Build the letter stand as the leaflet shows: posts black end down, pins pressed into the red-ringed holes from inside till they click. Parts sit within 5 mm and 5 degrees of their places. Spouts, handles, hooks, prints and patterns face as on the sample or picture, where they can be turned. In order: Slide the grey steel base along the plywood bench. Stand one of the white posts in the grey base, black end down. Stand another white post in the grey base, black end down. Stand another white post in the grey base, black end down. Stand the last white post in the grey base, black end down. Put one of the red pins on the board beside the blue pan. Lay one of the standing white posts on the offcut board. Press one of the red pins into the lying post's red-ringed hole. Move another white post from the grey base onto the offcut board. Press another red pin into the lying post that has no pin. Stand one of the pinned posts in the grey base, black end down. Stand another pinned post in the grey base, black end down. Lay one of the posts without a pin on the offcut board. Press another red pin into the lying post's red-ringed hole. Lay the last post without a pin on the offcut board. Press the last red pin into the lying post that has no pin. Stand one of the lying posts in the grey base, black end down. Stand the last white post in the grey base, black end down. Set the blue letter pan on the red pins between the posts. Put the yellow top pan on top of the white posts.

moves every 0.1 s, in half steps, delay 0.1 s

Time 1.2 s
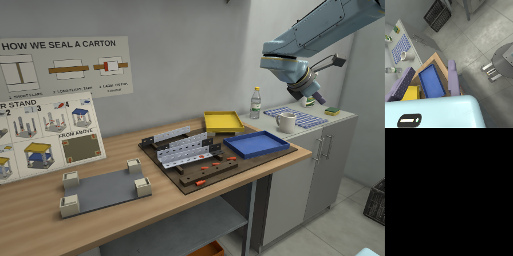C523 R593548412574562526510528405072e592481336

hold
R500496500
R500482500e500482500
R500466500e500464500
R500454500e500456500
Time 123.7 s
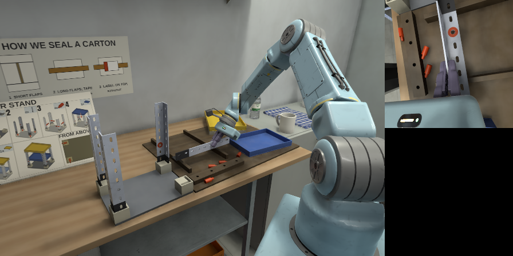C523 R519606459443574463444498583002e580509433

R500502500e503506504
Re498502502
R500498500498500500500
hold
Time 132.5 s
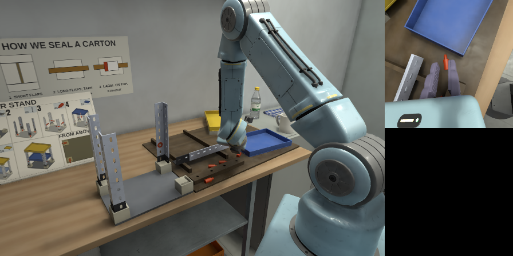C523 R549609459532569566590500457019e533495410

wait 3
R500510500500500500505
R500520500
R498528502500502498500
R498532502
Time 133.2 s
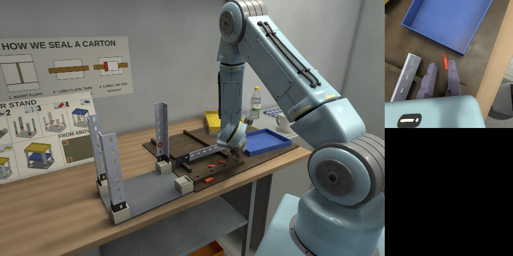C523 R549612459532569565590500456024e533496412

R498526500
R498516500
hold
hold
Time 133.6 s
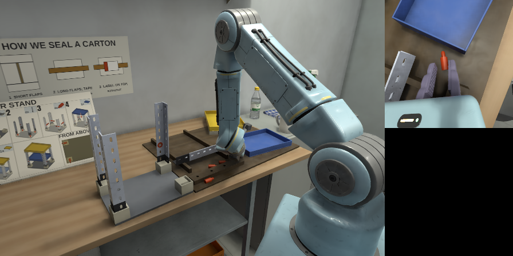C523 R548617459533568565590499456024e530501415

hold
R500500500500500500476
hold
hold
hold
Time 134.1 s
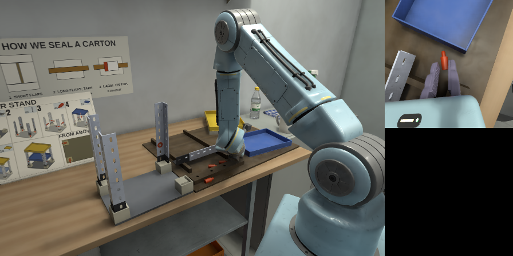C523 R548617460533568565590499456013e530502415

hold
hold
hold
hold
R500492500
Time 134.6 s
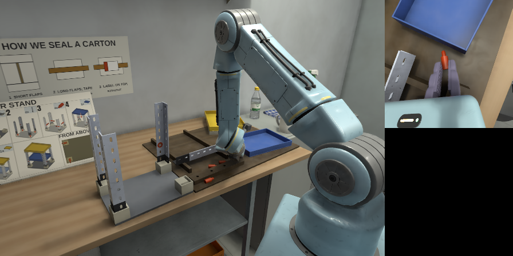C523 R548617460533568565590499456012e530502415

R500484500498500502500
R500474500494496503500
R500470498490492503500
R495472497485486506500
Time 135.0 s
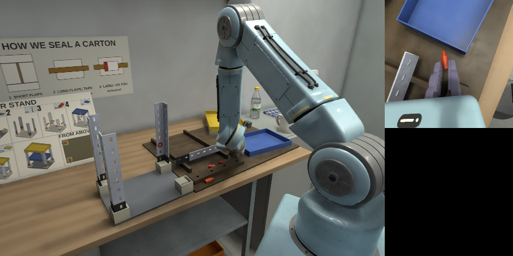C523 R548614460531570564590499457012e532498413

R493478497479480511500
R493484497475478512500
R492488497473478512500
R489488496471478510500
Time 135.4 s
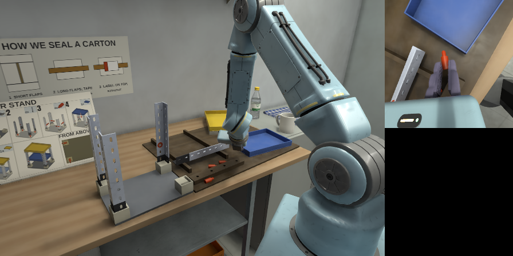C523 R547609459518580557595500470012e542489409

R489488496469476511500
R485490494469478511500
R483490494469478509500
R481490493469478507500
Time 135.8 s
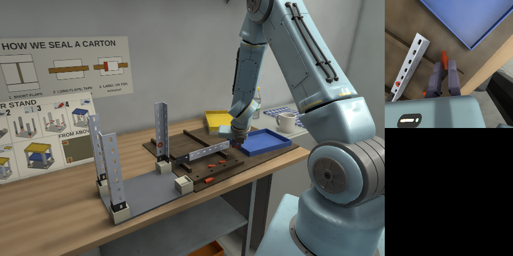C523 R544606458503592540599502486012e548484407

R478490491469480507500
R478488491466480505500
R476488491466480503500
R474490490466480503500e485514508
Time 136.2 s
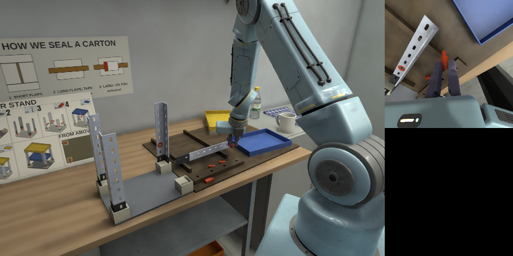C523 R539603456494599513600506503012e538486403

R472490490466480501500e492516513
R471488492467480499500
R466488491467480499500
R462488491467480499500
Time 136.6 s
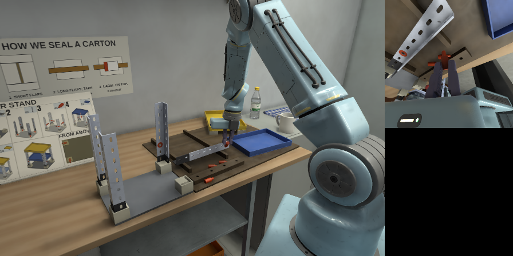C523 R534601454494599491599507514012e537489405

R461488494467480497500
R459488494467478495500
R454488493469478493500
R453488495470478490500
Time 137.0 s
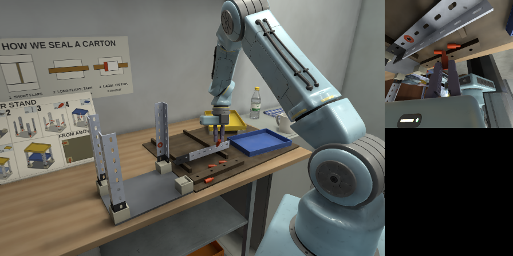C523 R526598453500594467596510528012e533495410

R449488497472478488500
R447490500473476484500
R448492502477476481500
R454496505481476481500
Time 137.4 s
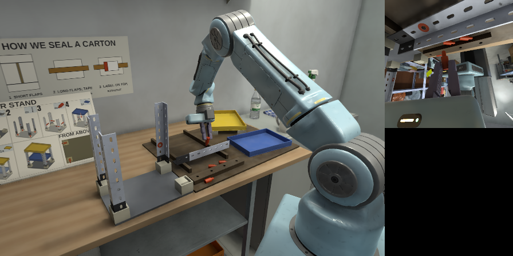C523 R515595452516585449591508541012e526505414

R461502510485478478500
R473514510491484481500
R483528509496490486500
R495536505497494492500
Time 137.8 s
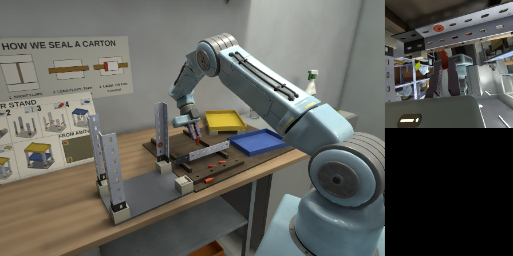C523 R506596454536575444584500554012e518518418

R498538502
R500532500
R500520500
hold
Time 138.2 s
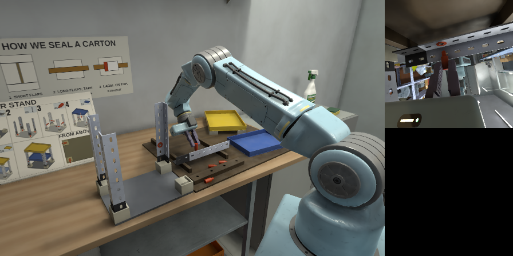C523 R506604455540573444582498557012e515526420

R500502500
hold
hold
R500504500
R498506500
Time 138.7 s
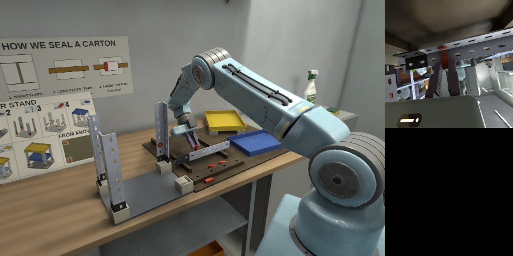C523 R506605455540573444582498557012e515526420

R498510500
R498510500
R500510500
R500510500500500502500
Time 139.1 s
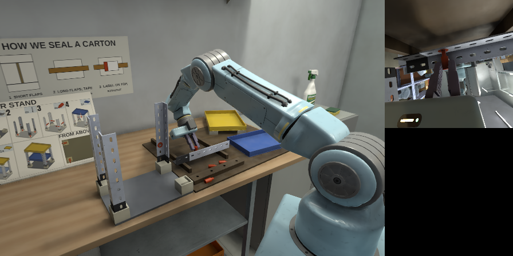C523 R505606455540573444582498557012e514528420

R500510500
R500510500
hold
R500508500502500500500
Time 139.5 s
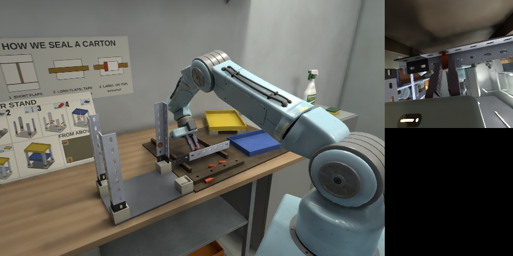C523 R505607455539573444582499557012e514528420

hold
hold
R500512500
R500516498
hold
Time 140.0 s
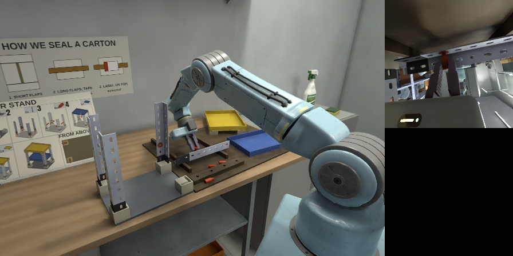C523 R505607455540573444582499557012e514528420

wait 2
R502514500
R502516498
R502518498
hold
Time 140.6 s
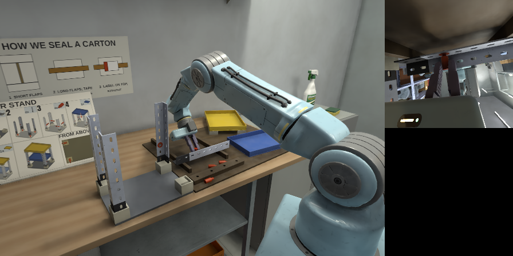C523 R505608455540573444582499557012e514529420

hold
R502522498
R502526498
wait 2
R502528498
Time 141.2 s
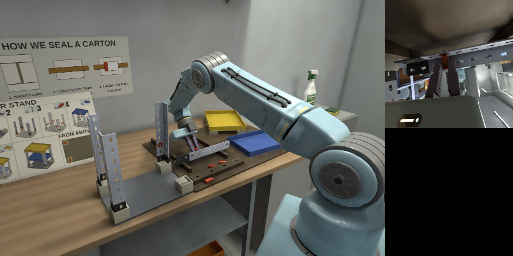C523 R505608455540573444582499557012e514529420

R501532496
hold
hold
R503534495
R503538495
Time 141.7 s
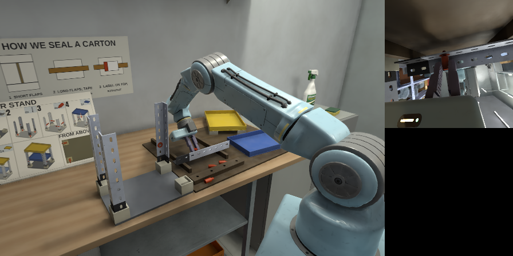C523 R505609455540573444582499557012e514530421

hold
R501530496
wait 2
R501526496
R500522498
R500514498502500500500
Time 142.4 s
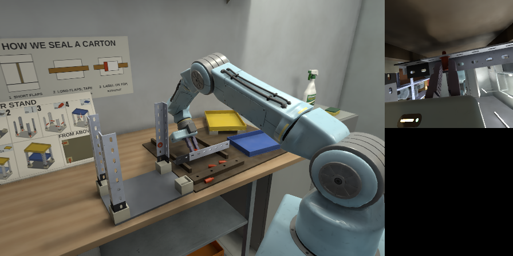C523 R505610455539573444582499557012e514530421

R500508498
R500504500500500500500
R500500500
hold
hold
